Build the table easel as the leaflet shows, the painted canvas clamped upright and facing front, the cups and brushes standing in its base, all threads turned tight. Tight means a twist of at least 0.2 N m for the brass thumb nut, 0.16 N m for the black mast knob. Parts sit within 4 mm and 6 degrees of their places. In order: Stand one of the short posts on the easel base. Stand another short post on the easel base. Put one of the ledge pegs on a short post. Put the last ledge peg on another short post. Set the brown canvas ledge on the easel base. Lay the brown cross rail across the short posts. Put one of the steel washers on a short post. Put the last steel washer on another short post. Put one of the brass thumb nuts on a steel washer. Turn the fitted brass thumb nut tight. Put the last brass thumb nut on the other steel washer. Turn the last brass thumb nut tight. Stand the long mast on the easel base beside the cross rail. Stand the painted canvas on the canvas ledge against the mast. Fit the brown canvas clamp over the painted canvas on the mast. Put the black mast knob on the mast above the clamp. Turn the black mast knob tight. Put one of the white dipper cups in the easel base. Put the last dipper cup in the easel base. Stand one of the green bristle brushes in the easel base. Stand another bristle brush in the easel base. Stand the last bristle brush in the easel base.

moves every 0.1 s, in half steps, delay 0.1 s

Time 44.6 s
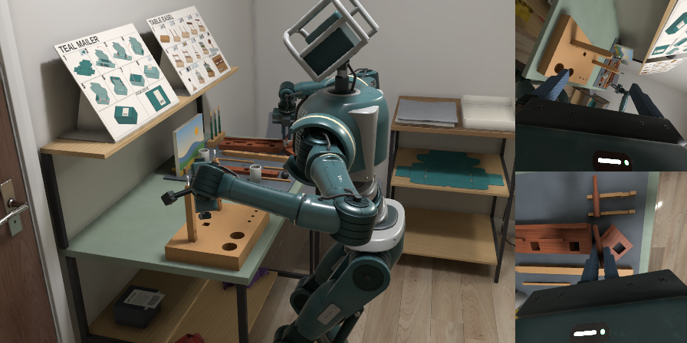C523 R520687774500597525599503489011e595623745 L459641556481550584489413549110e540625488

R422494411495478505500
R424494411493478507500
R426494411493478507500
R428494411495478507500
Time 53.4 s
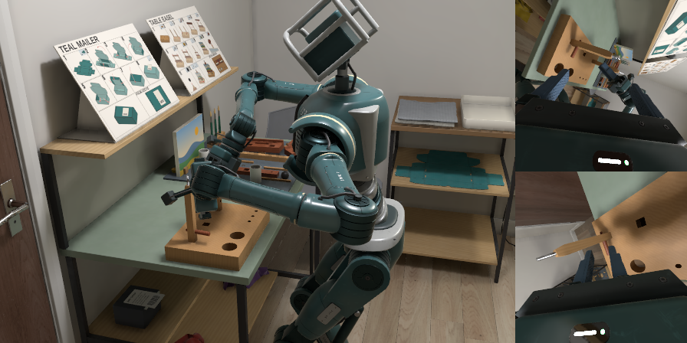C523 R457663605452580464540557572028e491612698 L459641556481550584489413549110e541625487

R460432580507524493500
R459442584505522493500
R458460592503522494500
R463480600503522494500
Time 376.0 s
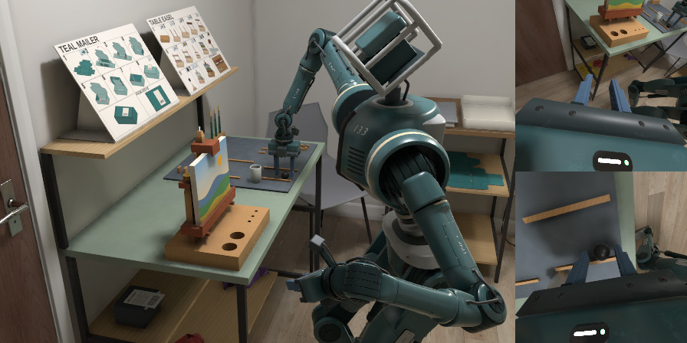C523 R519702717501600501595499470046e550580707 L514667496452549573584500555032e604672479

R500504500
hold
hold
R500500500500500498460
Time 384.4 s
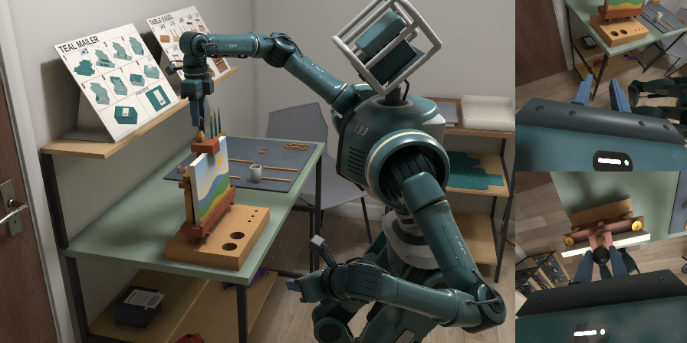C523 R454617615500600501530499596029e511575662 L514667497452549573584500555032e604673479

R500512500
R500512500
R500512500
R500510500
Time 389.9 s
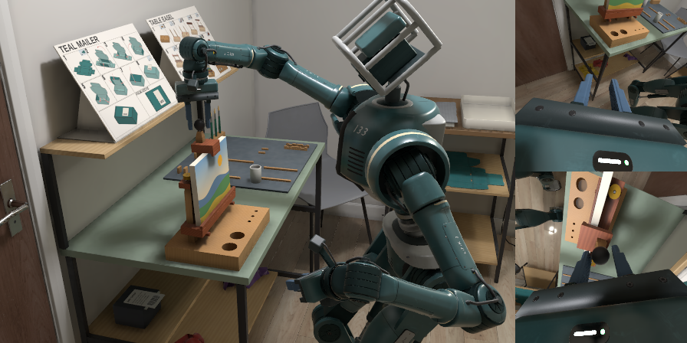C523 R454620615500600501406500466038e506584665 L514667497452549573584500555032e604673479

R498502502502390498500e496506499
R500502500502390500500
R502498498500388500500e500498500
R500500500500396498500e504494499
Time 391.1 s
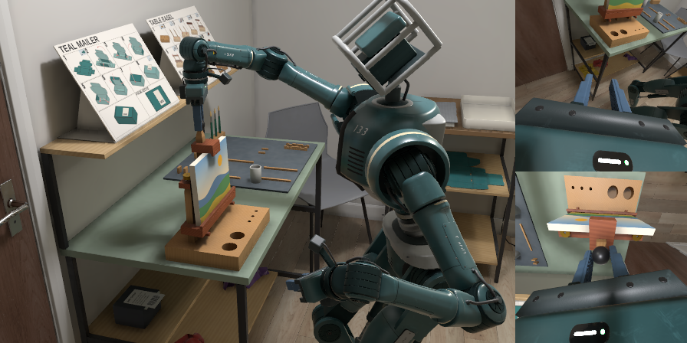C523 R454620615500600501498501400030e505586666 L514667497452549573584500555032e604673479

R500500500500508500500
R500500500500540500500
R500500500500576500500
R500500500500594500500
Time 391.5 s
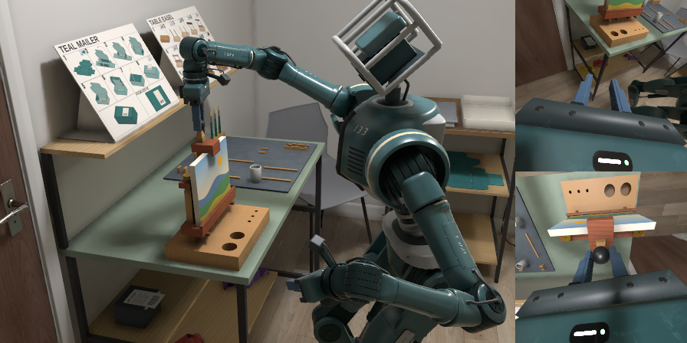C523 R454620615500600502478501402029e505585666 L514667497452549573584500555032e604673479

R500500498500598500500
R500500498500598500500
R500500500500598502500e510484499
R500500500500598502500
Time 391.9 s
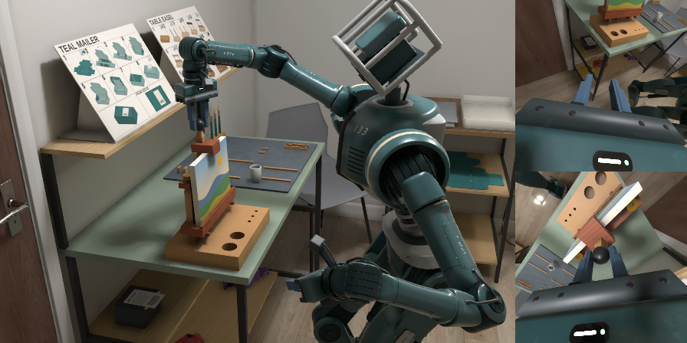C523 R454620615500600502420501440029e506584665 L514667497452549573584500555032e604673479

R500500498498598502500
R500500498498598502500
R498500498500598502500
R498500498500598502500e510482497
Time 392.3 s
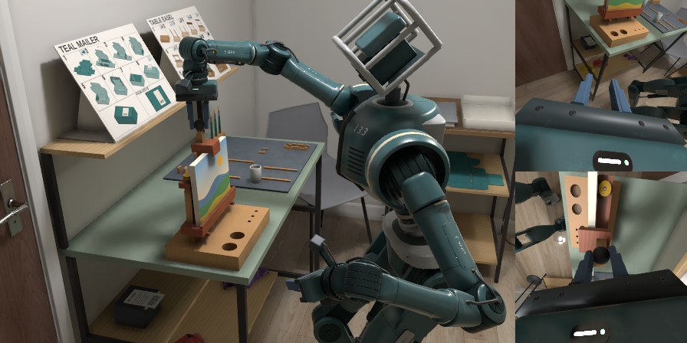C523 R454620615501600502400500508029e508581665 L514667497452549573584500555032e604673479

R498498498500598502500
R500498498500598502500
R498498498501594504500
R498500498501574504500
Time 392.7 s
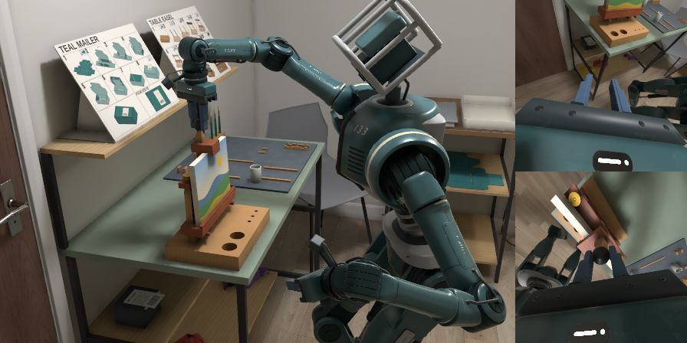C523 R454620615501600501430500572029e509578663 L514667497452549573584500555032e604672479

R498500500500556502500
R500500500500564502500
R500500498500584502500e511482492
R500500498500596502500
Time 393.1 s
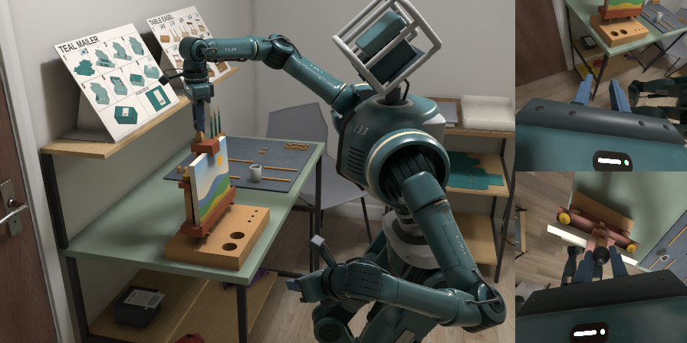C523 R454621615500600501473499596029e510577663 L514667497452549573584500555032e604672479

R498500498500598500500
R498500500500598500500
R500500500500598500500
R500500500500598500500
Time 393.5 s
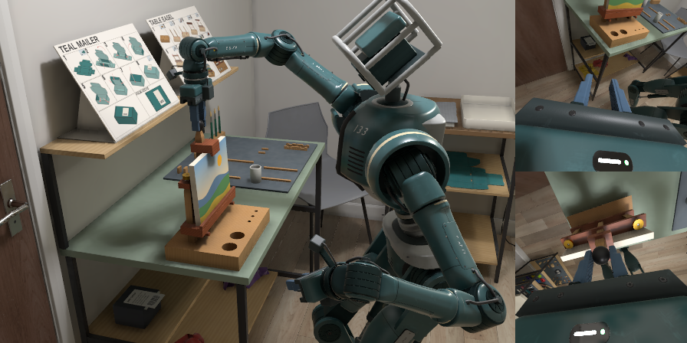C523 R454621615500600501543499590029e512573662 L514667497452549573584500555032e604673479

R500500500500598500500e512480484
R500500500500598500500e509488489
R500500500500598502500
R500500500500598500500e498502502
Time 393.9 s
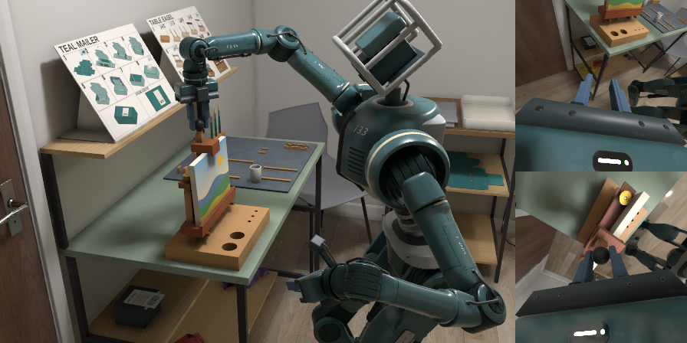C523 R454621615500600501592499540029e514570659 L514667496452549573584500555032e604673479

R500500500500598500500
R500500500500598500500
R500500500500592500500
R500500500500558500500
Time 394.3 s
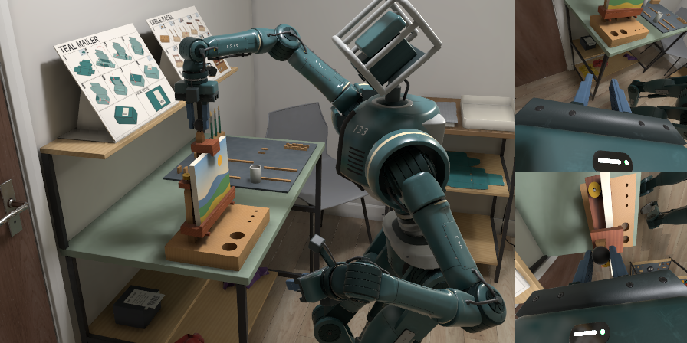C523 R454621615500600502595500470029e515569659 L514667497452549573584500555032e604673479

R500500500500522500500
hold
hold
R500500500500500500510
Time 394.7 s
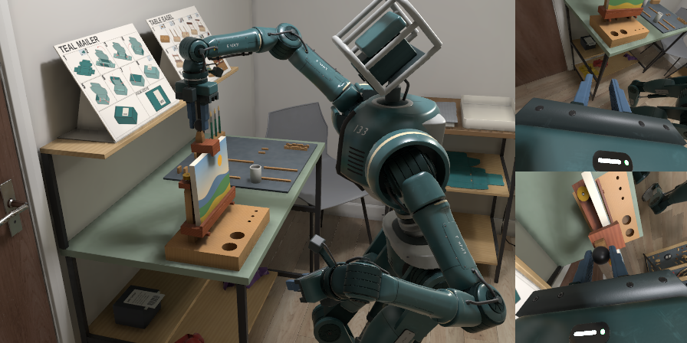C523 R454621615500600502589500454029e515568658 L514667497452549573584500555032e604673479

R500500500500500500509
hold
hold
R500500500500492500500
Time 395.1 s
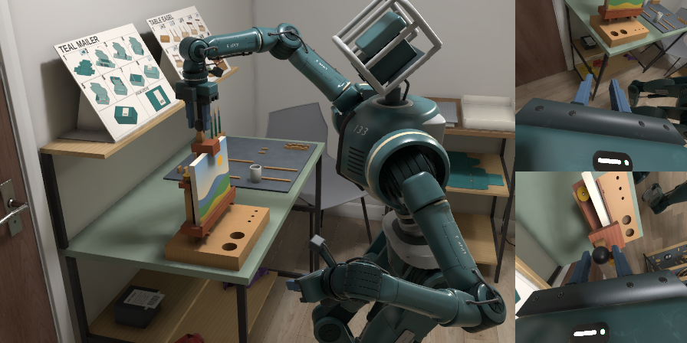C523 R454621615500600502589500453038e515568658 L514667497452549573584500555032e604673479

R500500500500456500500
R500500500500418500500
R500500500500398500500
R500500500500394500500
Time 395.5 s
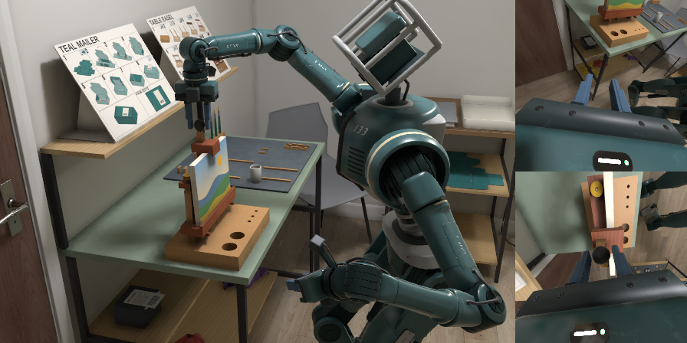C523 R454621615500600501600500492038e514570659 L514667497452549573584500555032e604673479

R500500500500392500500
R500500502502392500500
R500500502502392500500
R500500500500394500500
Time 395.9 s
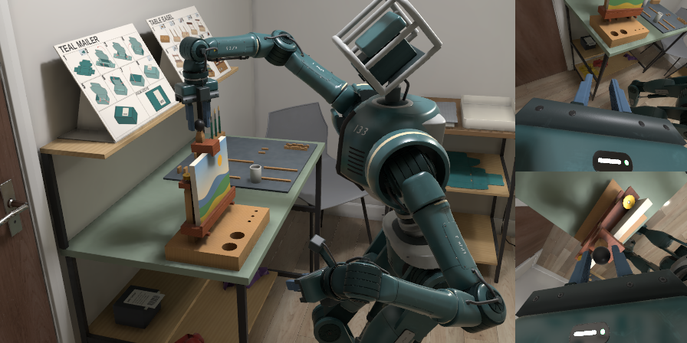C523 R454620615500600502576499565038e512574662 L514667497452549573584500555032e604673479

R500500500500394498500
R500500500502392498500
R498500500500392500500
R500502500500394500500e495510505
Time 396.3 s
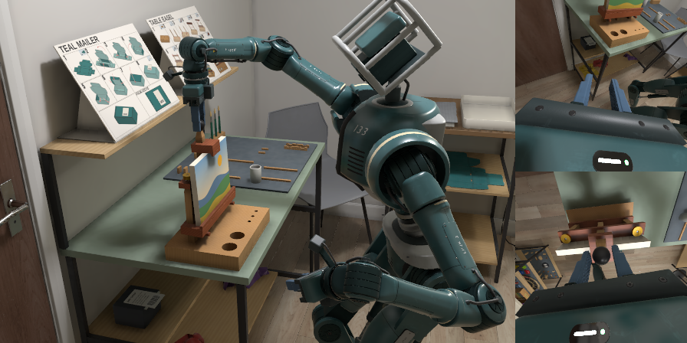C523 R454620615500600502508498600038e510578663 L514667497452549573584500555032e604673479

R500502502500394500500
R500500500500392500500
R500500500500392498500
R500500500502394500500
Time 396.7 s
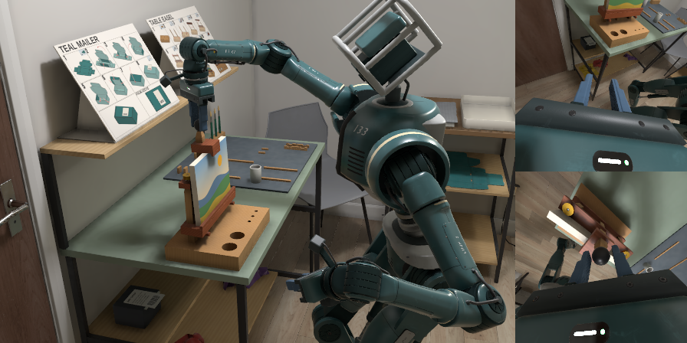C523 R454621615500600501435499576038e508580665 L514667497452549573584500555032e604673479

R500500500500394500500
R500500500500392498500e496508501
R500500500500392498500
R500500500500392500500
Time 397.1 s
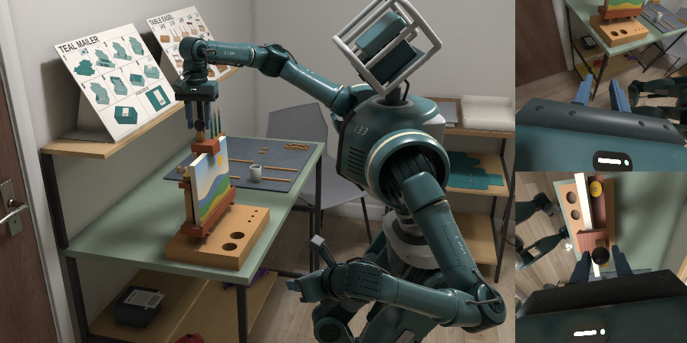C523 R454621615500600501400500508038e507583665 L514667497452549573584500555032e604673479

R500500500500392500500
R500500500502394500500
R500502500502394500500
R500500500500392500500
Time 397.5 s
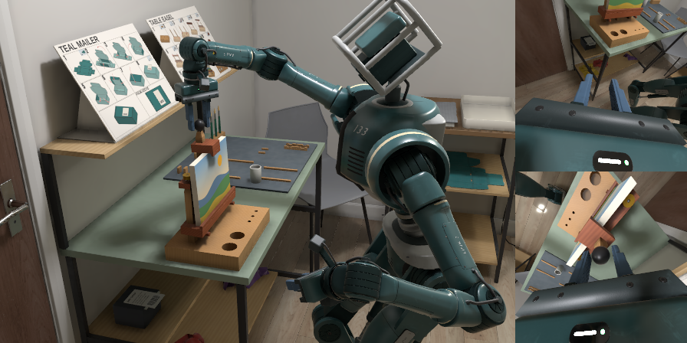C523 R454621615500600502424501435038e505586665 L514667497452549573584500555032e604673479

R500500502500392498500e502496500
R500500500500400498500
R500498498500436500500e504492497
hold
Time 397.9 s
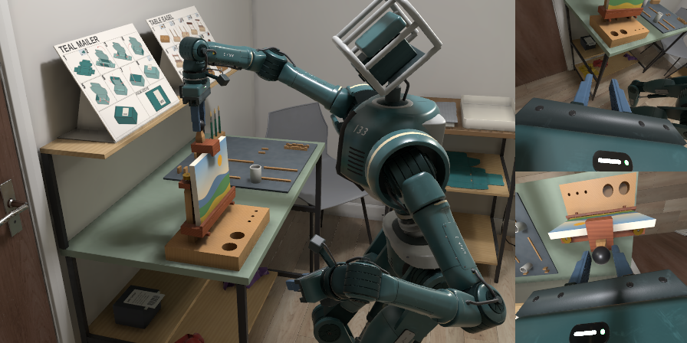C523 R454620615500600501487501401038e505586666 L514667497452549573584500555032e604673479

hold
hold
R500500500500500500462
hold
hold
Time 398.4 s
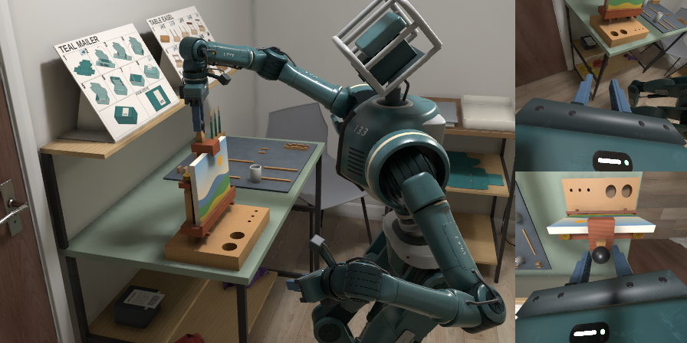C523 R454620615500600501491501400033e505586665 L514667497452549573584500555032e604673479

hold
hold
hold
R500500500500526500500
R500500500500568500500
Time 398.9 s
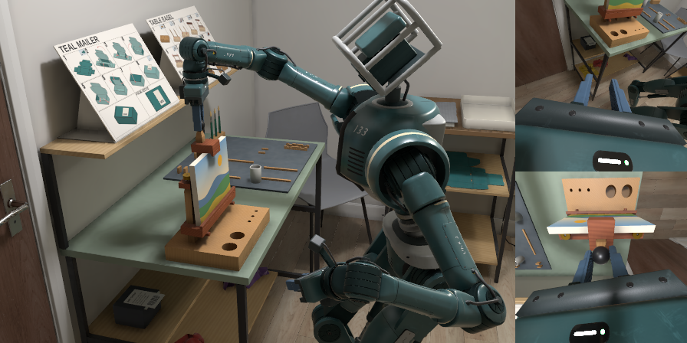C523 R454620615500600501490501401029e505586665 L514667497452549573584500555032e604673479

R500500500500600500500
R500500500500612500500
R500500500500614502500e508484499
R500500500500614502500
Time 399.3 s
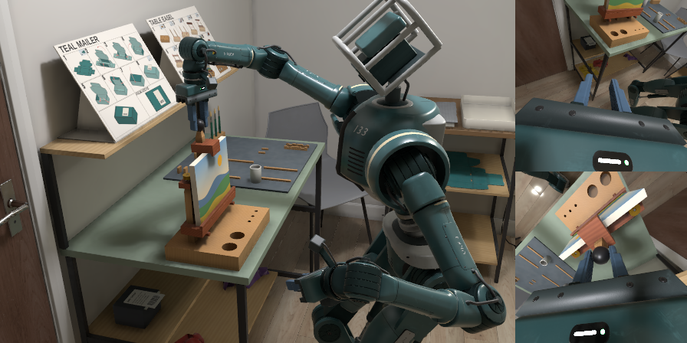C523 R454620615500600501427501432029e506585665 L514667497452549573584500555032e604673479

R500500500500612502500
R500500500500612500500
R500500498498614502500e510482497
R500500498500614502500
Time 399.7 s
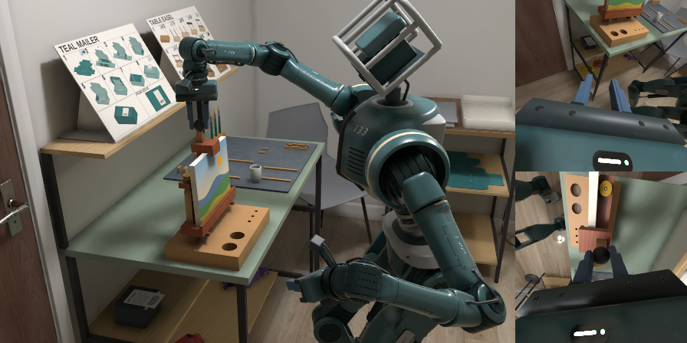C523 R454621615501600502400500508029e507582665 L514667497452549573584500555032e604673479

R498500498500614502500
R498500500500614502500
R498500500500596502500
R498500500500568502500
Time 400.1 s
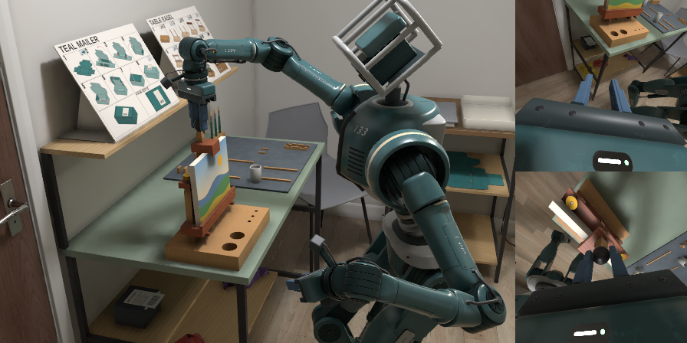C523 R454621615501600501438500578029e509579664 L514667497452549573584500555032e604673479

R500502500500564502500e510484497
R500502498500584502500
R500502498502604502500
R498502500502612502500
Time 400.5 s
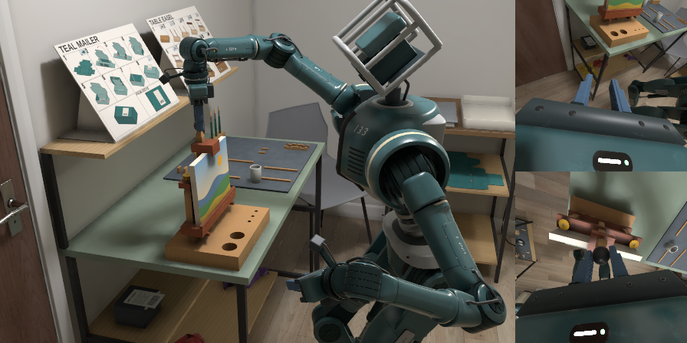C523 R454621615500600501490499599029e511576663 L514667497452549573584500555032e604673479

R498500500500612500500
R500500500500612500500
R500500500500614500500e514478486
R500500500500614500500
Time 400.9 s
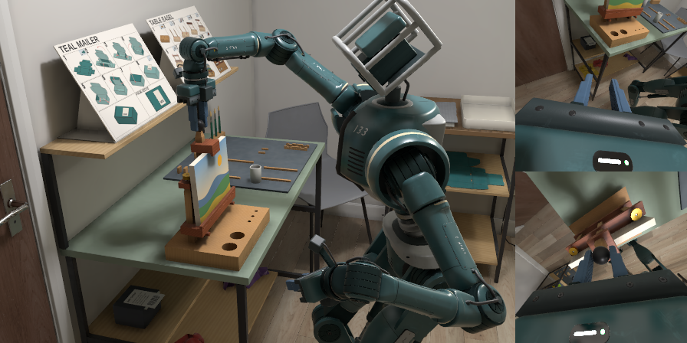C523 R454621615500600501566499575029e513573661 L514667497452549573584500555032e604673479

R500500500500614500500e505492493
R500500500500612500500e498500500
R500500500500614500500e498502502
R500500500500614502500
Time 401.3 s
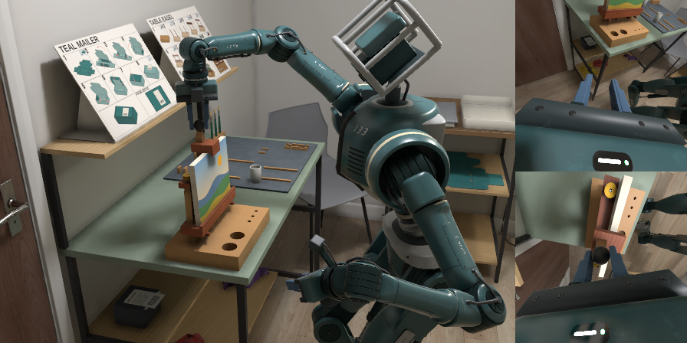C523 R454621615500600501600500503029e514570659 L514667497452549573584500555032e604673479

R500500500500588502500
R500500500500544500500
hold
hold
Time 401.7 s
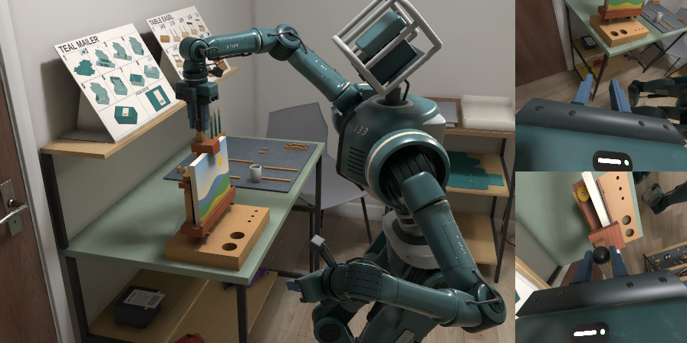C523 R454621615500600501588500453029e515569659 L514667497452549573584500555032e604673479

hold
R500500500500500500510
R500500500500500500509
hold
hold
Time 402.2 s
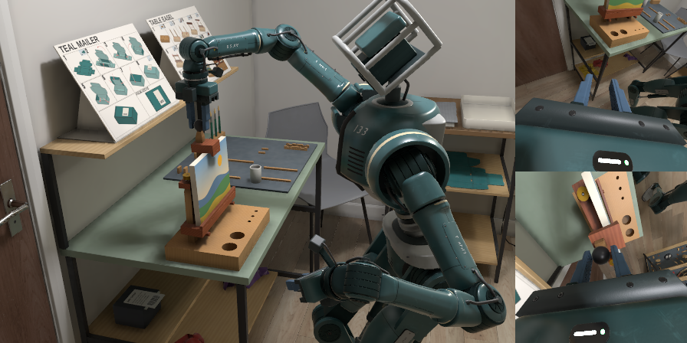C523 R454621615500600501588500453038e515569659 L514667497452549573584500555032e604673479

R500500500500476500500
R500500500500436500500
R500500500500406500500
R500500500500396500500
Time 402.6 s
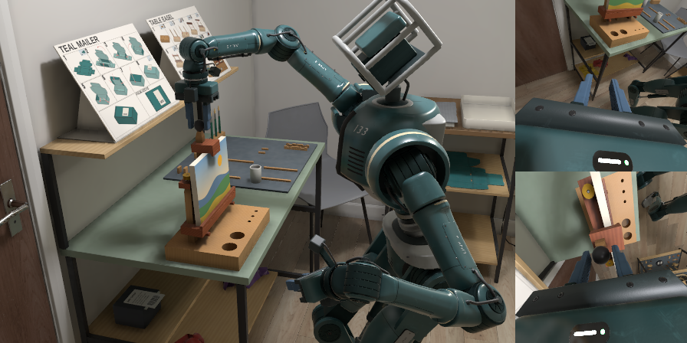C523 R454621615500600501596500473038e514570659 L514667497452549573584500555032e604673479

R500502500500394500500
R500502500502394500500
R498500502502394500500
R498500502500394500500e493512505
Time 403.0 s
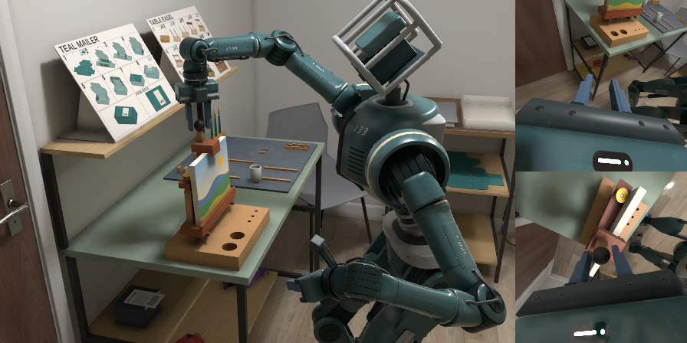C523 R454621615500600501588499548038e512574662 L514667497452549573584500555032e604673479

R500500500500394498500
R502500500500394500500
R500500500500394500500
R500500500500394500500
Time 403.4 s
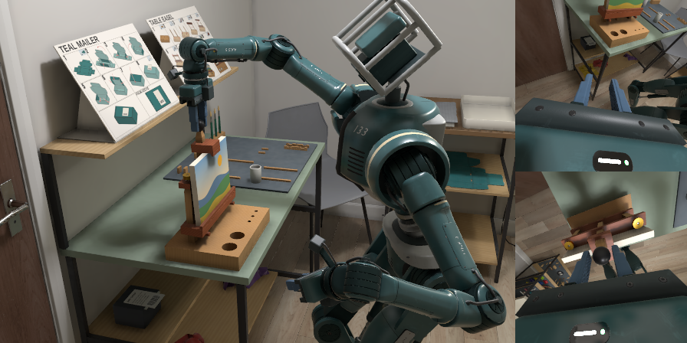C523 R454621615500600501529499596038e510577663 L514667496452549573584500555032e604673479

R500500500502394500500
R500500500502394500500
R500500500500394498500e494510501
R500500500500394498500
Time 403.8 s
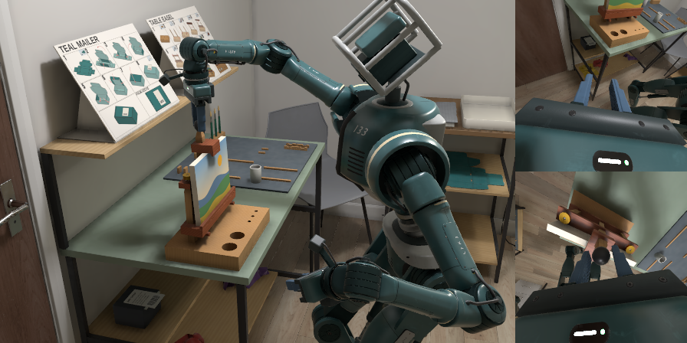C523 R454621615500600502454498589038e508581665 L514667497452549573584500555032e604673479

R500500500500394500500
R500502500500394500500
R500500500502394500500
R500500500502394500500
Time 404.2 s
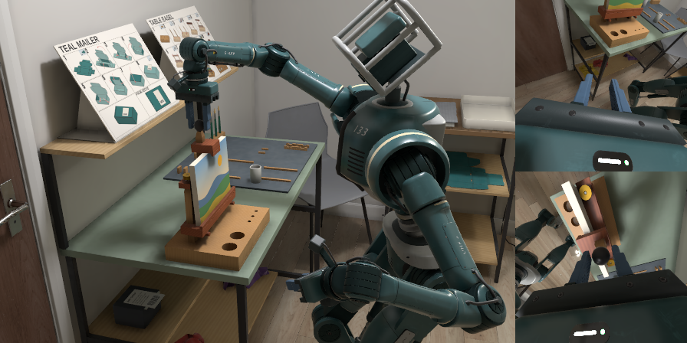C523 R454621615500600501405499531038e507583665 L514667497452549573584500555032e604673479

R500500500500394498500e496506501
R500500502500394498500
R498500502500394500500
R500502500500394500500
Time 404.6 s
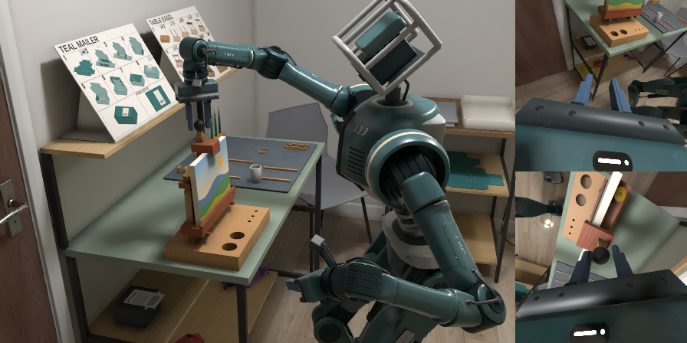C523 R454621615500600501411501455038e506585666 L514667497452549573584500555032e604673479

R500500500502394498500
R500500500502394498500e501494496
R500500498500418500500
R500498500500458500500
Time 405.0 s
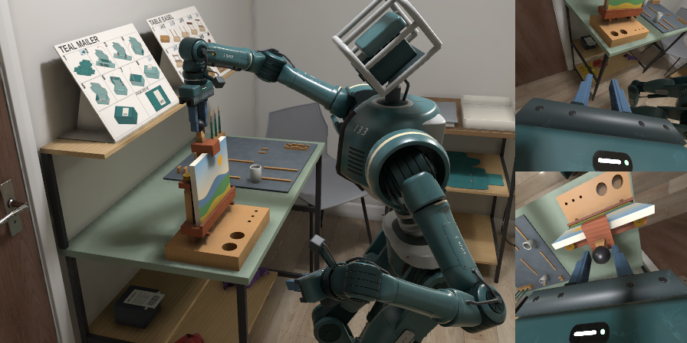C523 R454621615500600502468502405038e505587665 L514667497452549573584500555032e604673479

R500500500
R500500500500500500500
hold
hold
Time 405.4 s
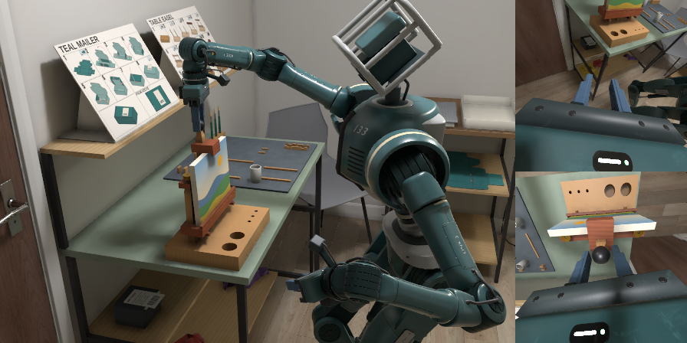C523 R454621615500600502486502401038e505586665 L514667497452549573584500555032e604673479

R500500500500500500462
hold
hold
hold
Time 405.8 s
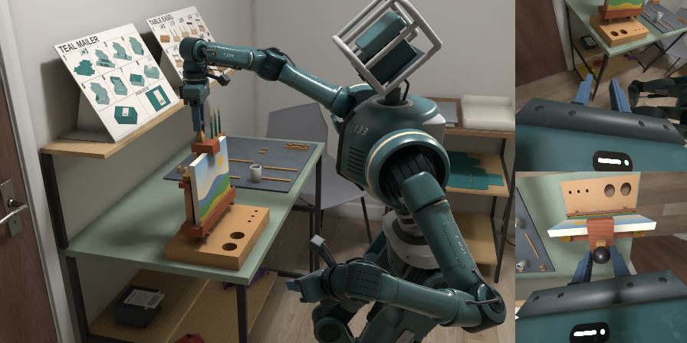C523 R454621615500600502486502401030e505586666 L514667497452549573584500555032e604673479

R500500500500526500500
R500500500500568500500
R500500500500600500500e508484497
R500500500500610502500
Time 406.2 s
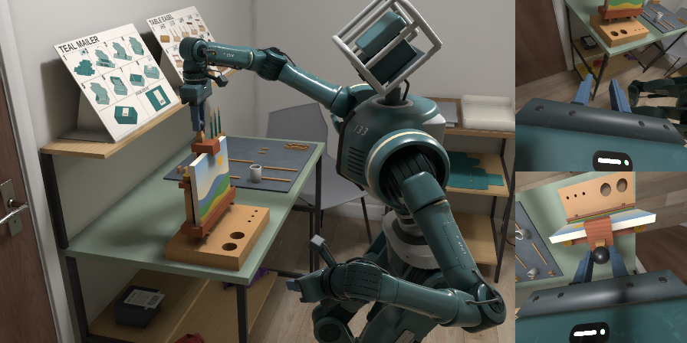C523 R454621615500600502464502407029e505586666 L514667497452549573584500555032e604673479

R500500500500612502500
R500500500500612502500
R498500498498612502500
R498500498498612502500e510484497
